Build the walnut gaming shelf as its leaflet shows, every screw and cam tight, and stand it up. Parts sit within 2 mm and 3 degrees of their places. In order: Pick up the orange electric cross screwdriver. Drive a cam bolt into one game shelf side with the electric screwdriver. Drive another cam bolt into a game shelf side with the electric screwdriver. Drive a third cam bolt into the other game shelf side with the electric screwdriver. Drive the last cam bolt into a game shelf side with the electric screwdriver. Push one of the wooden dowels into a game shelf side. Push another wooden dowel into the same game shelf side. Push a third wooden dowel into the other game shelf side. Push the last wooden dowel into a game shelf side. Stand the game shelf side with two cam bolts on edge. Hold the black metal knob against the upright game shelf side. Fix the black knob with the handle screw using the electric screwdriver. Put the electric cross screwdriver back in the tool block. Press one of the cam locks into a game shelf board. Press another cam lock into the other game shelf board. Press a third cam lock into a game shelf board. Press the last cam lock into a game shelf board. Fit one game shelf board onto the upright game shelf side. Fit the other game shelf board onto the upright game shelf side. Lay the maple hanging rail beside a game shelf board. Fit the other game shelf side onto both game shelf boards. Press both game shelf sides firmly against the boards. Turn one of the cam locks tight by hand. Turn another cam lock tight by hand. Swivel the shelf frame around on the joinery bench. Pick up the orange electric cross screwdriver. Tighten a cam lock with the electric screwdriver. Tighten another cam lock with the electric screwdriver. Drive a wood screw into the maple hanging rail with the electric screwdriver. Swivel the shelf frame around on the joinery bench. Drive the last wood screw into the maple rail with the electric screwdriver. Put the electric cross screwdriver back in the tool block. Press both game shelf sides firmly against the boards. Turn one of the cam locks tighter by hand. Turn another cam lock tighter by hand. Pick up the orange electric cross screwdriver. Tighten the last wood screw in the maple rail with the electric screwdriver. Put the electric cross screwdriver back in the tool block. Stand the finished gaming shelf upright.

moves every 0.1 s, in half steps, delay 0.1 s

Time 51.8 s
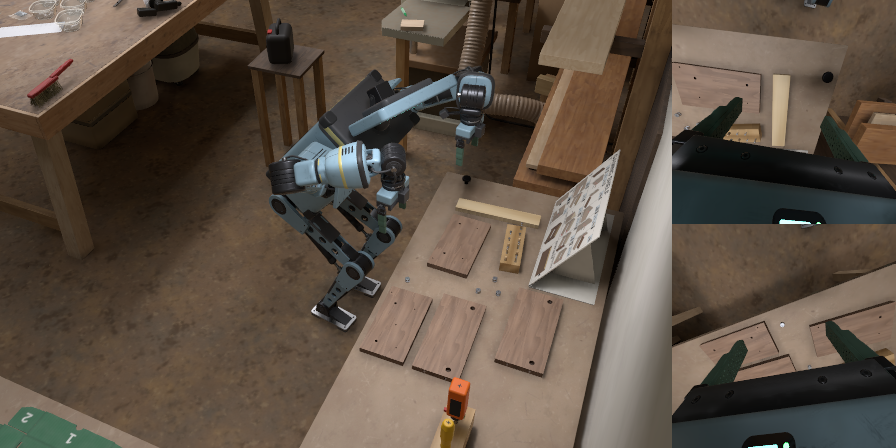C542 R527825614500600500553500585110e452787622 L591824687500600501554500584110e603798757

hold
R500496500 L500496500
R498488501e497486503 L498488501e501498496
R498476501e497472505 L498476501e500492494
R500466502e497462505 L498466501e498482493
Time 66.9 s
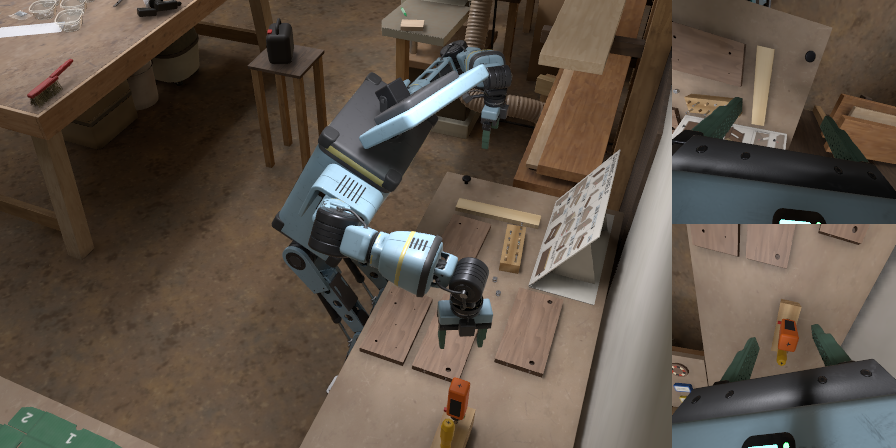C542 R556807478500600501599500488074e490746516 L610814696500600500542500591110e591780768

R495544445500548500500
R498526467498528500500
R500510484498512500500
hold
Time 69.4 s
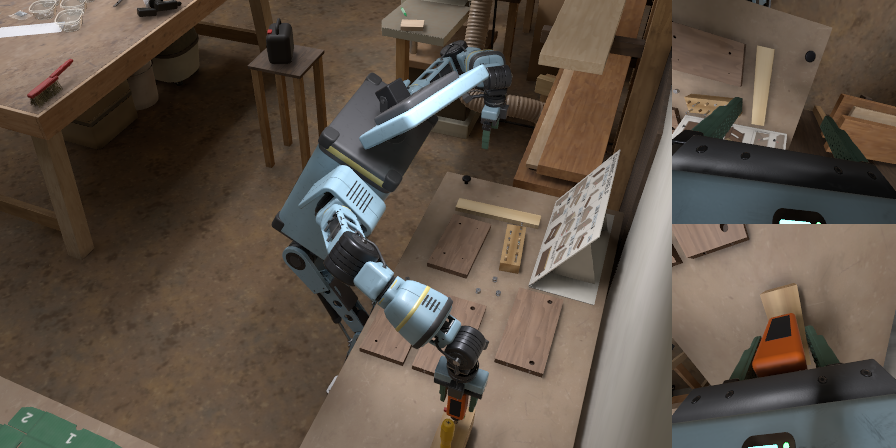C542 R555840468500600500590500457044e497758511 L610814696500600500542500591110e591781767

R500500502500500500490
R500500502500500500490
R500500500500500500490
hold
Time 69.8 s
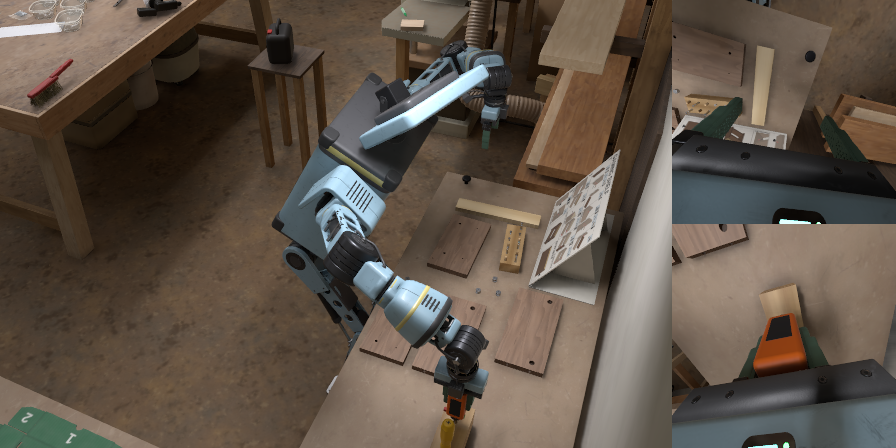C542 R555840468500600500590500457042e497757511 L610814696500600500542500591110e591781767

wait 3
R500484500
R500462500
R500438500
R500422502
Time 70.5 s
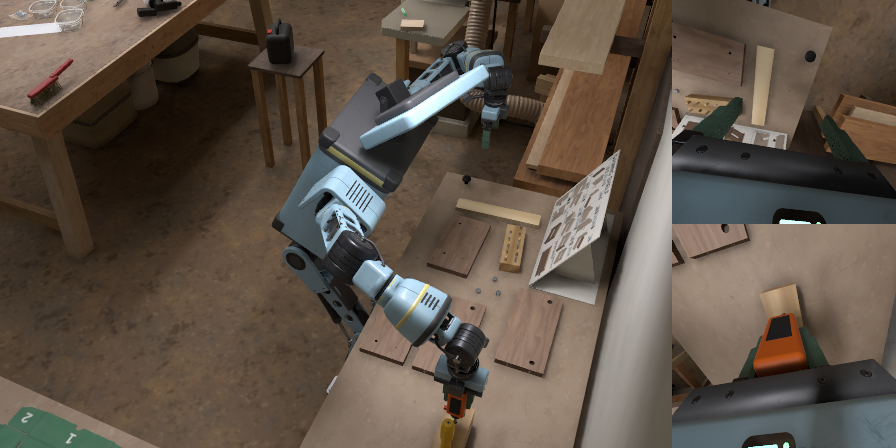C542 R555835468500600500590500457042e495755512 L610814695500600500542500591110e591781767

R499420498
R496430493
R494448490
R495464488
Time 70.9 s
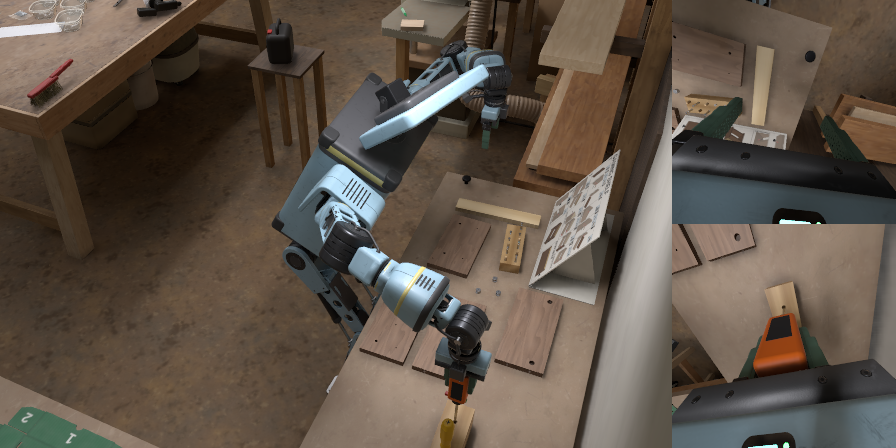C542 R555821467500600500590500457042e494751513 L610814696500600500542500591110e591781767

R498482493
hold
R500498500
hold
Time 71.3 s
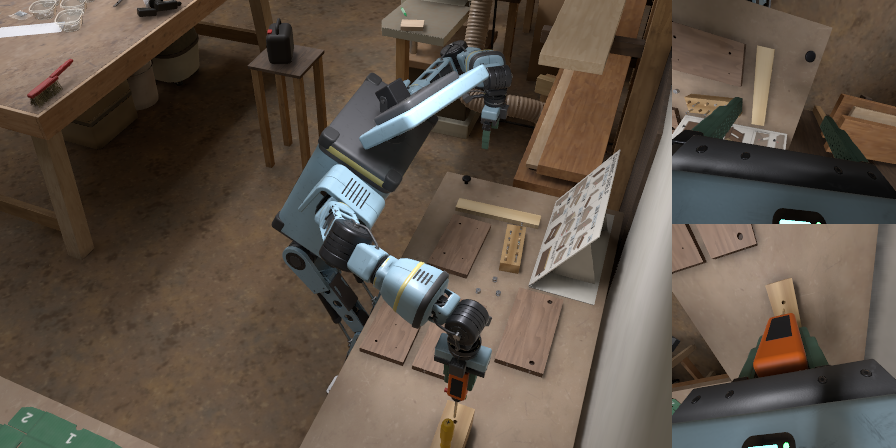C542 R554816466500600500590500457042e494750514 L610814695500600500542500591110e591781767

R497494503
R488474522
R477452542
R471440550e452462521
R471442550
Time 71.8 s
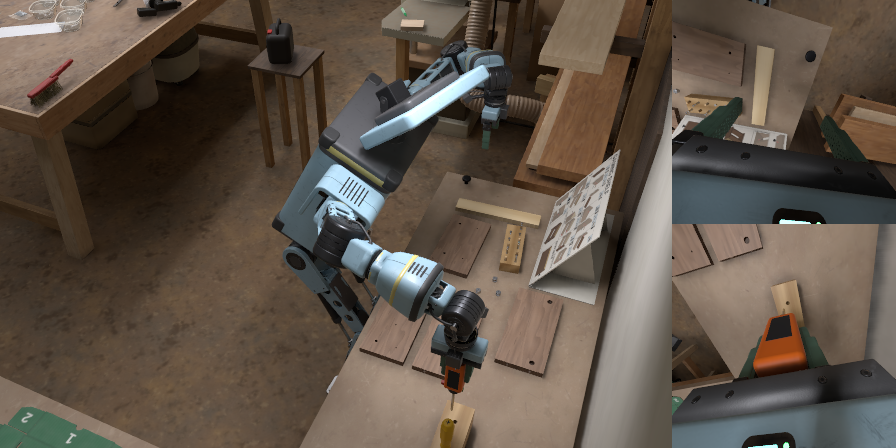C542 R551809472500600500590500457042e486745517 L610814695500600500542500591110e591780767

R480456538500498502500
R488474524
R496488509
hold
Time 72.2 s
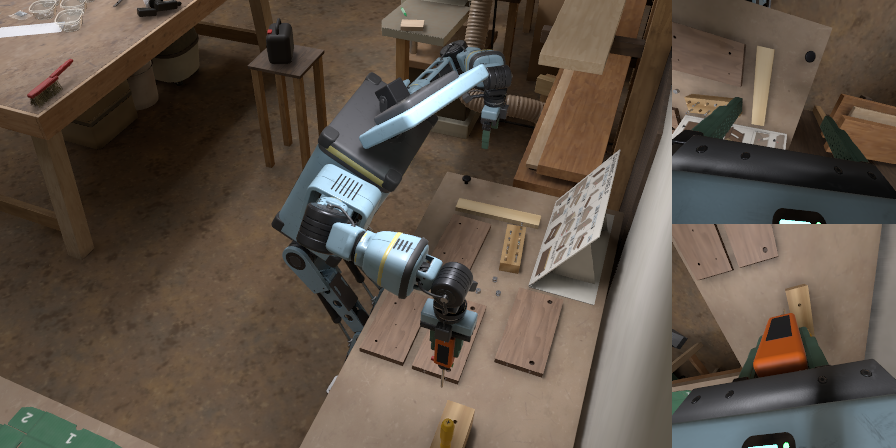C542 R547802479500600499591500458042e481742519 L610814696500600500542500591110e591780768

R500496500
hold
hold
hold
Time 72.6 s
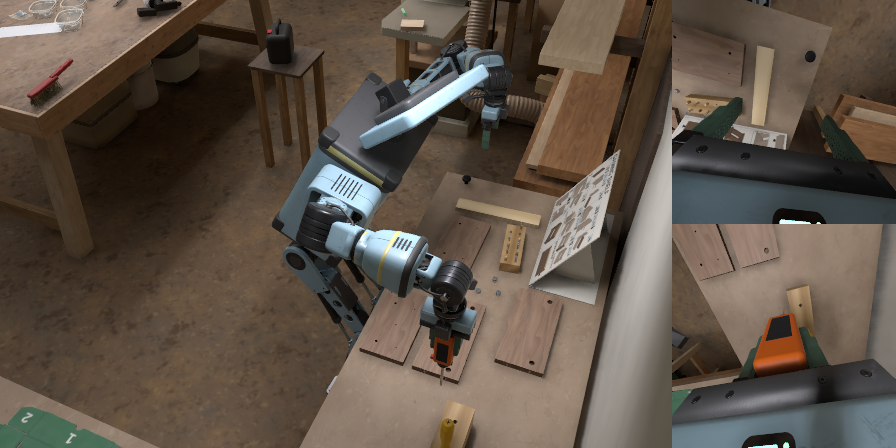C542 R547801479500600500591500457042e481742519 L610814695500600500542500591110e591780768

hold
hold
R500498500e505492505
hold
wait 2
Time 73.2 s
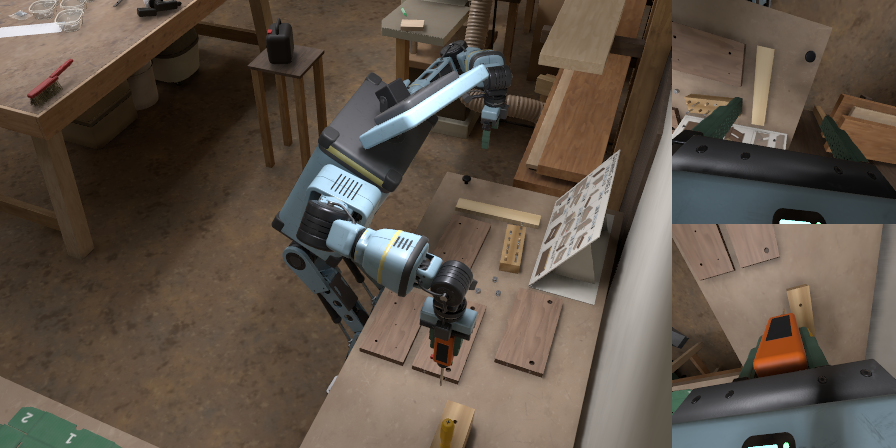C542 R547801479500600500591500457042e482741520 L610814696500600500542500591110e591780768

R502502509505490489500
R503506519512478476500
R503512530519466466500
R507512539523456456500
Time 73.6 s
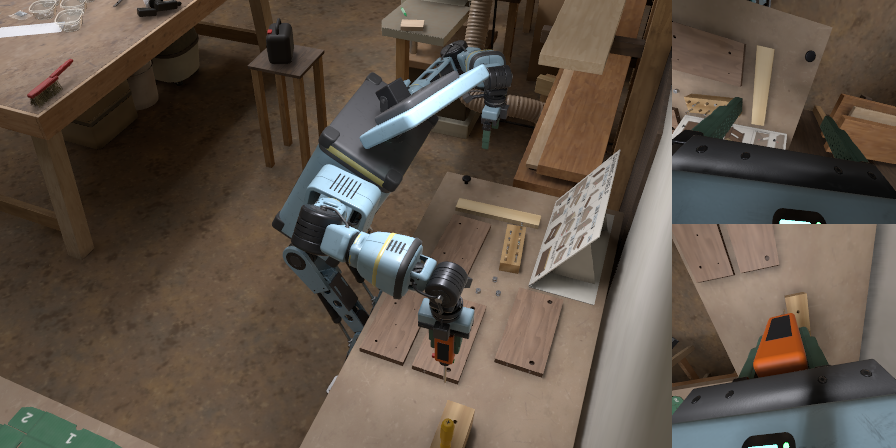C542 R547803482511599506594491468042e473747517 L610814696500600500542500591110e591780768

R511512546523452450500
R513510548519452447500
R518508552517452449500
R522506553513452448500
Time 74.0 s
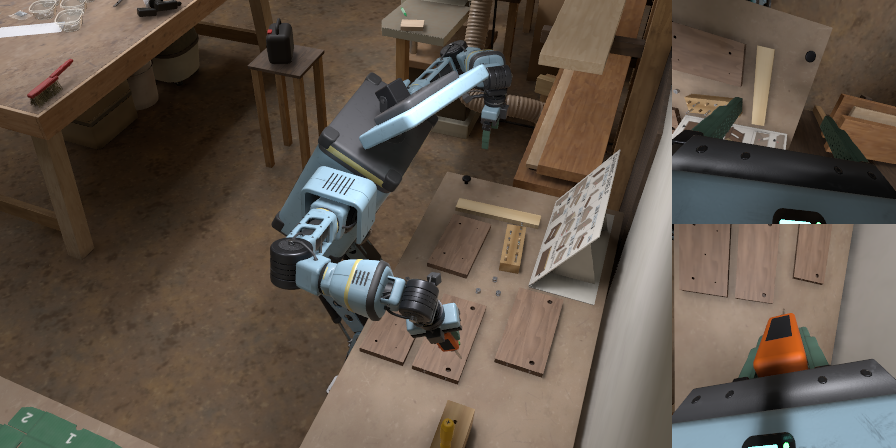C542 R550805490537589527593463495042e462765512 L610814695500600500542500591110e591780768

R526504554509452447500
R527504556505452446500
R531504559501452445500
R534506562499452444500
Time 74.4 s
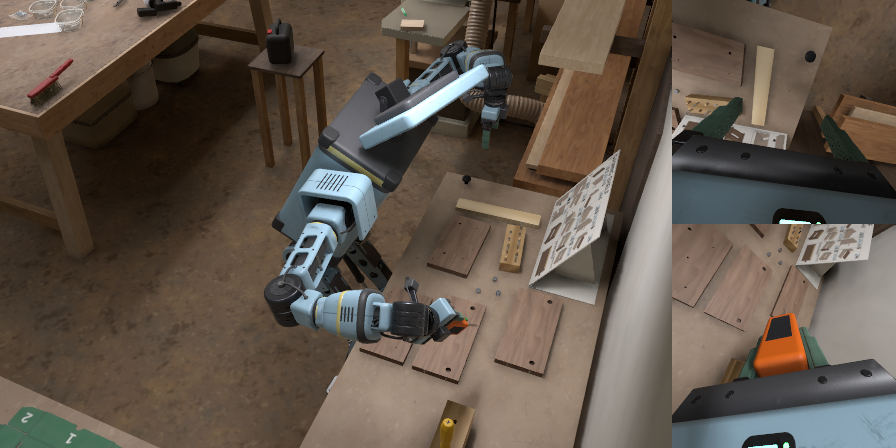C542 R557807504556564553562425524042e461798508 L610814695500600500542500591110e591780768

R534506562495452445500
R535506564493452447500
R539508567490452448500
R541510568486452447500
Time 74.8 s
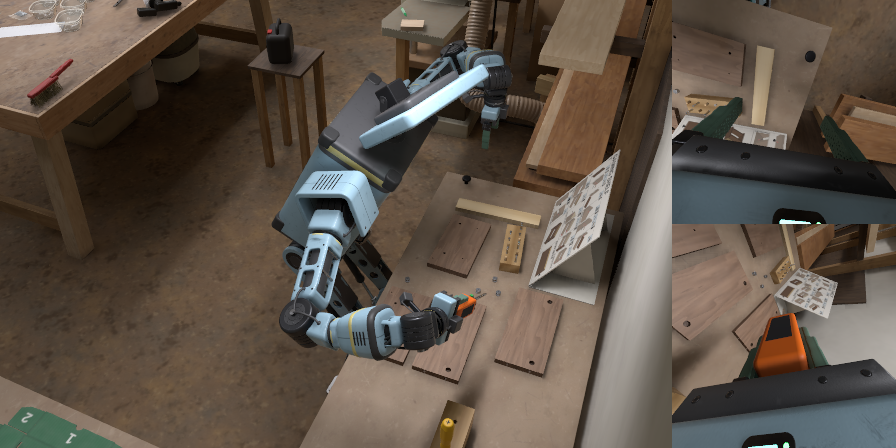C542 R564808517556545570521411541042e468812509 L610814695500600500542500591110e591780768

R540510570484450447500
R540510570484450449500e581548514
R540510572482452450500e581534514
R540510572480452450500e586530519
